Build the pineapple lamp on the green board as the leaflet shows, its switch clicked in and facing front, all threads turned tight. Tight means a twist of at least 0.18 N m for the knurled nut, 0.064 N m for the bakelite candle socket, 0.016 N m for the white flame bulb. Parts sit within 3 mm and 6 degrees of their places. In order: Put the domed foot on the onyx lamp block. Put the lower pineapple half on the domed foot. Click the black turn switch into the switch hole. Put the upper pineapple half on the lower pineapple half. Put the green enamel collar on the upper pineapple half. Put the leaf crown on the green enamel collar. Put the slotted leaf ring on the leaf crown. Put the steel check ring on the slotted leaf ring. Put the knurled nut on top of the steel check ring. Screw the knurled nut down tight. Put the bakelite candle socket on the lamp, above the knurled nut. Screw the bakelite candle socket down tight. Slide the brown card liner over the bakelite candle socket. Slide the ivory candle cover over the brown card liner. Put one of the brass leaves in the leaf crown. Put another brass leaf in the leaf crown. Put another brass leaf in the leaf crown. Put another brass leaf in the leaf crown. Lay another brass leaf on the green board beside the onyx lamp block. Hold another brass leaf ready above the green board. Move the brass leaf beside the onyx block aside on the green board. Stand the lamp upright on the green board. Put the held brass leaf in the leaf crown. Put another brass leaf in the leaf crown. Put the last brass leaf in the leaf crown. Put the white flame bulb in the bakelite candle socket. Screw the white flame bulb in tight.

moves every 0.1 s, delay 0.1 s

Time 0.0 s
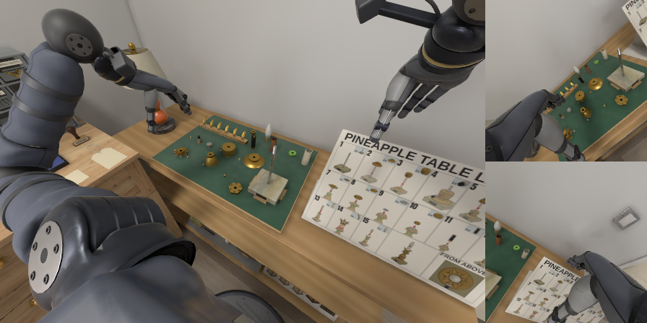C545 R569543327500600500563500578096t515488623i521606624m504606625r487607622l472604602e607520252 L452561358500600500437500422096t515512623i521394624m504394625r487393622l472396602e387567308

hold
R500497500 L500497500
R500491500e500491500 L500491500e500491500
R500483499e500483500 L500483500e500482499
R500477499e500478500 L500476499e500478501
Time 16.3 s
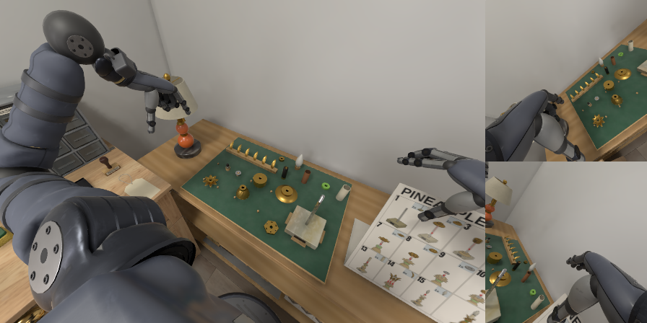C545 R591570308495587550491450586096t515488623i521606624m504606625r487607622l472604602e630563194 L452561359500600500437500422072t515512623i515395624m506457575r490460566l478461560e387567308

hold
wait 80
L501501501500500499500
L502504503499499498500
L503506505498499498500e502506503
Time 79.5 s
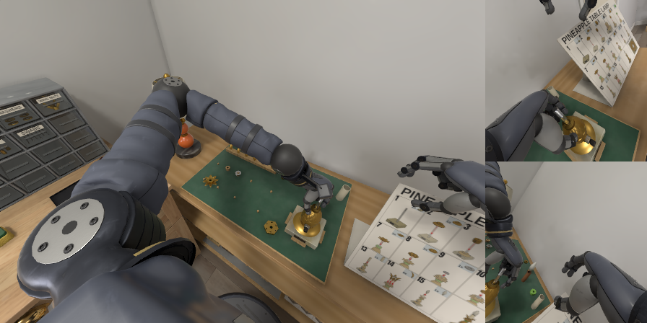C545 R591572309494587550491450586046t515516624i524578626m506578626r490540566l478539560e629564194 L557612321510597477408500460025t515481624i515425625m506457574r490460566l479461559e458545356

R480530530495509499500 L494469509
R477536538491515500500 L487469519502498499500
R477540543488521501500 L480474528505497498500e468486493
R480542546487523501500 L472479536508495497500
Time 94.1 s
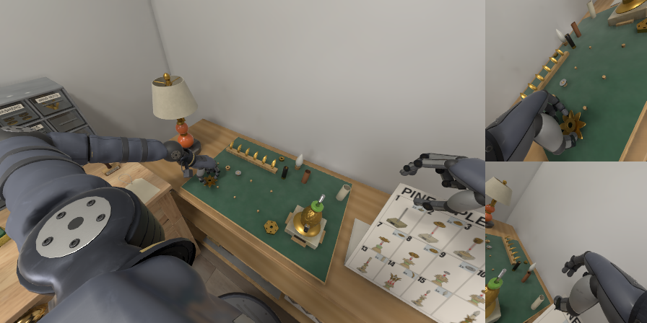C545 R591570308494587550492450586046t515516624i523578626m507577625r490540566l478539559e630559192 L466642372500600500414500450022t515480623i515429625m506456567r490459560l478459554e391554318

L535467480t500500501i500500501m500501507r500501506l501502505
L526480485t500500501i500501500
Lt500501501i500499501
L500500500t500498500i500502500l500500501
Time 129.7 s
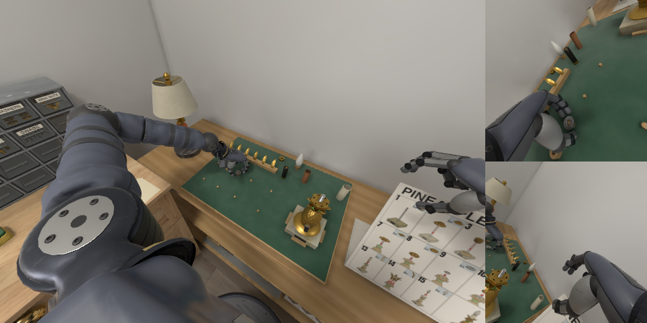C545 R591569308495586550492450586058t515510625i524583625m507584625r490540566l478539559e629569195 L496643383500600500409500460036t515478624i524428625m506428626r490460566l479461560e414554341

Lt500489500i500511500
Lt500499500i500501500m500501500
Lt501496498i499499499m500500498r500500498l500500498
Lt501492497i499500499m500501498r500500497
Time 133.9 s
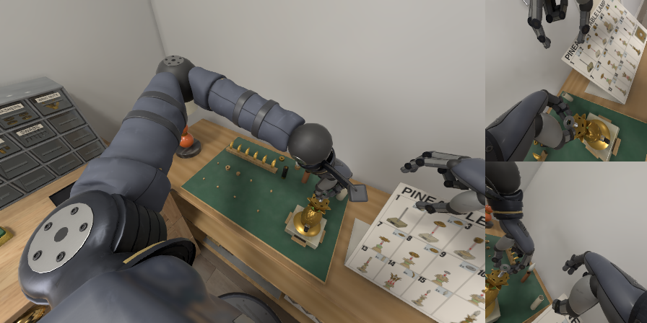C545 R591569308495586550492450586058t515510625i524583625m507584625r490540566l478539559e629569195 L556594321501600502408502460021t515471624i524435625m506436625r490457556l478458551e466534354

L500506500
L500506500
L500505500
L500503500
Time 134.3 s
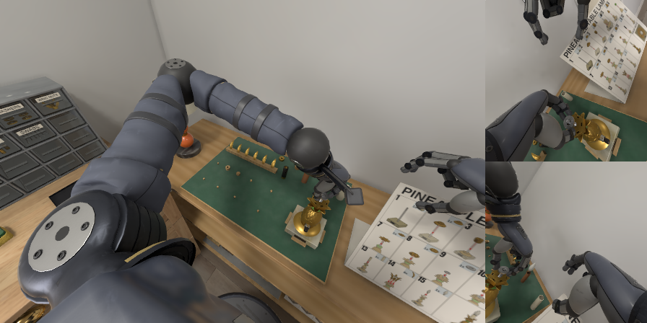C545 R591569308495586550492450586058t515510625i524583625m507584625r490540566l478539559e629569195 L556597321501600502408502460021t515471624i524435625m506435625r490457556l478458551e466535354

hold
hold
L500503500
L500506500
L500507500
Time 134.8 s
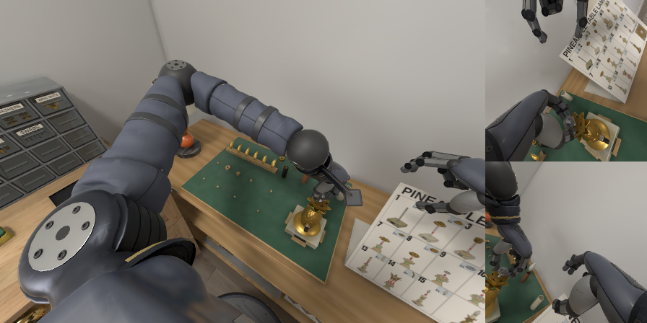C545 R591569308495586550492449586058t515510625i524583625m507584625r490540566l478539559e629569195 L556598321501600502408502460021t515471624i524435625m506436625r490457556l478458551e466536355

L500506500
hold
hold
hold
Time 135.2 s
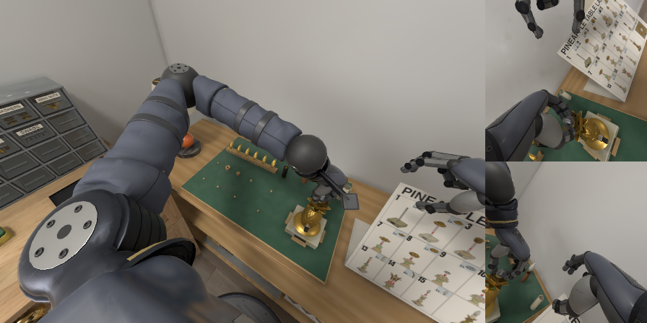C545 R591569308495586550492450586058t515510625i524583625m507584625r490540566l478539559e629569195 L556600321501600502408502460021t515471624i524435625m506436625r490457556l478458551e467538355

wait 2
Lt501496499i500501500m500502499
Lt500501500i500501500m500501500
Lt500502500i500498500m500498500
Lt500503500i500497500m500497500
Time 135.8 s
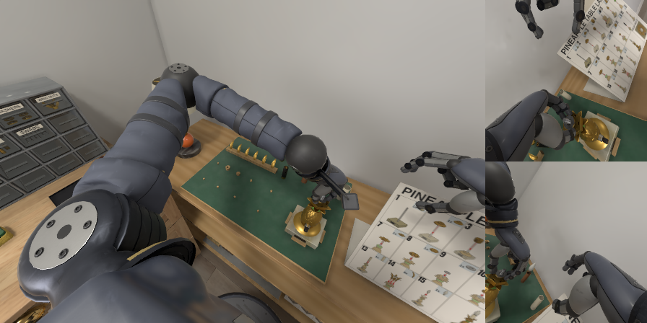C545 R591569308495586550492450586058t515510625i524583625m507584625r490540566l478539559e629569195 L556600321501600502408502460022t515472624i524434625m506435625r490457556l478458551e467538355

Lt500503500i500496500m500496500
Lt500507500i500493500m500492500r500501502l500501501
Li500495500r500503503l500501504
Lr500501505l500501503
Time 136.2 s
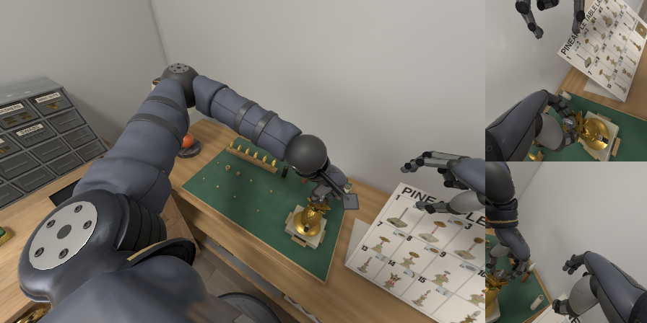C545 R591569308495586550492450586058t515510625i524583625m507584625r490540566l478539559e629569195 L556600321501600502408502460034t515478624i524428625m506428625r490458557l478459552e467538355

Lr500501503l501501505
Li500499500l500500503
Lr500501505l500500503
hold
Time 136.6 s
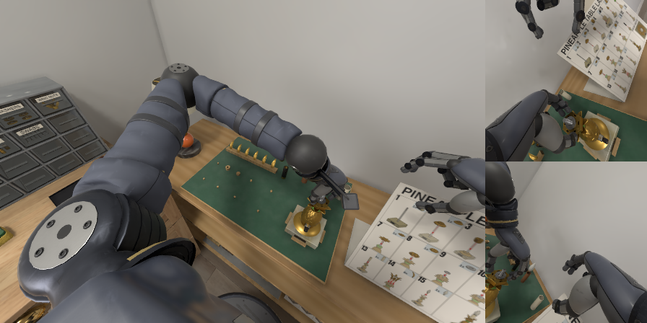C545 R591569308495586550492450586058t515510625i524583625m507584625r490540566l478539559e629569195 L556600321501600502408502460039t515480624i524426625m506426625r490459561l478460557e467538355

L499498500r500500504
L499494500l501500501
L500491500
L500491499e500490498
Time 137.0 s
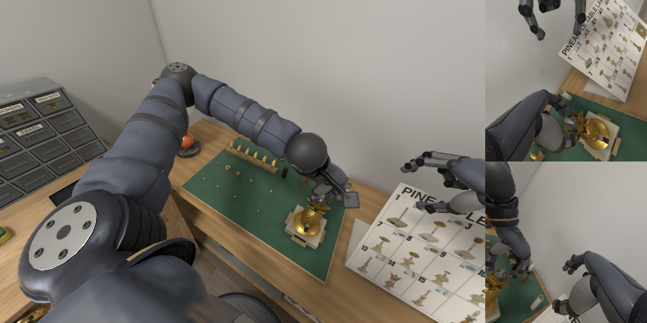C545 R591569308495586550492450586058t515510625i524583625m507584625r490540566l478539559e629569195 L556599321501600502408502460039t515480624i524426625m506426625r490460566l478460558e466537355

L500494499l500501501e500494499
L500497500e501498499
hold
hold
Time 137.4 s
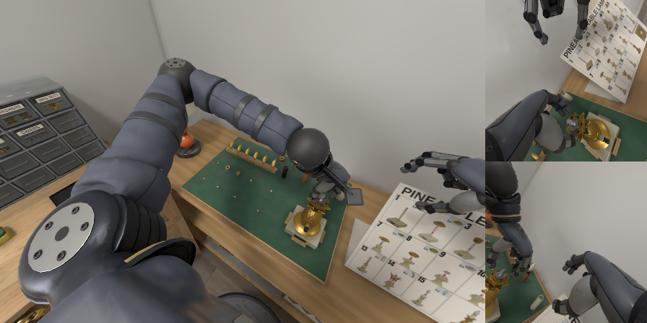C545 R591569308495586550492449586058t515510625i524583625m507584625r490540566l478539559e629569195 L556597321501600502408502460039t515480624i524426625m506426625r490460566l478461559e466535354

hold
Lt500501501i499498501m500501500
Lt500508501i498491502m499509497
Lt500519501i496480501m499522480
Lt500526499i495474498m500528461
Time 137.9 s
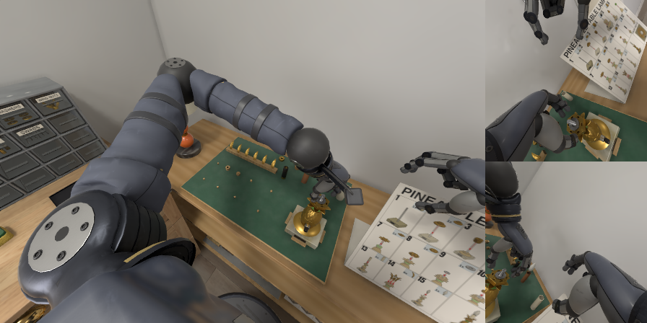C545 R591569308495586550492450586058t515510625i524583625m507584625r490540566l478539559e629569195 L556597321501600502408502460044t515485625i523419627m506432623r490460566l478461560e466535354

Lt500523498i494479497m501519456
Li495489497m501507472
Lt500506499m500501489
Lm500500497
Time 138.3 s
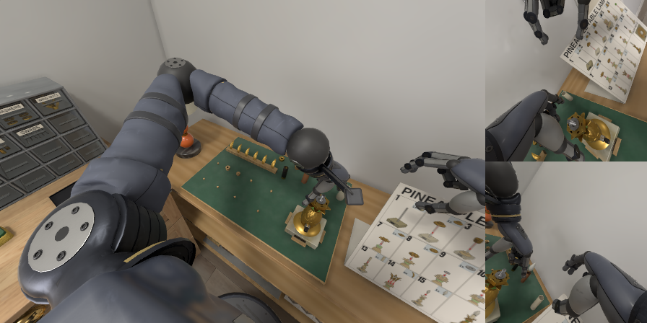C545 R591569308495586550492450586058t515510625i524583625m507584625r490540566l478539559e629569195 L556597321501600502408502460070t515511623i516396624m506456576r490460566l478461560e466535354

hold
L500500503t500491501i499507500
L499499510500499500500t500485501i500511500
L498499522500497500500t500486501i500511500
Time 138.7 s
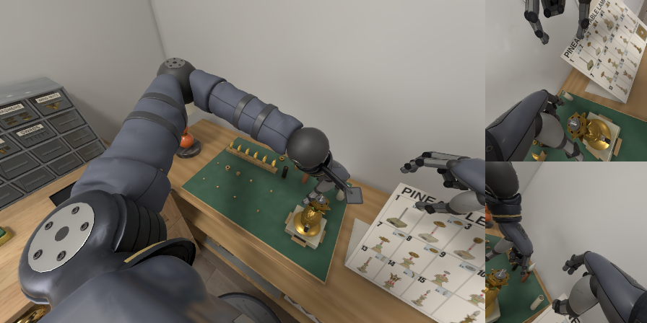C545 R591569308495586550492449586058t515510625i524583625m507584625r490540566l478539559e629569195 L556597322501600502408502460064t515508624i515403626m506456575r490460566l478461560e466535354

L497498536500493500500i500511500
L496499549500487500500t500494499i500512500
L495500557500479500500t500489500i500512500e488501500
L495504561500474500500t500488500i500506500e494501500
